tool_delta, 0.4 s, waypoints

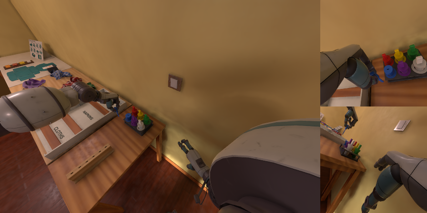R 151 669 261, -21 82 54, -30 -58 76, 119, tips 21 -14 152, 30 130 154, 6 130 154. L -311 533 523, 1 100 0, -33 1 -94, 0, tips 21 -44 153, 25 -70 155, 9 -56 78. Camera 742, 0 70 71, 100 0 0

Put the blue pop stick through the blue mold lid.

R500500500500500500500t500500500i500500500m500500500 L506442516501500520500t503488497i502512496m500500500
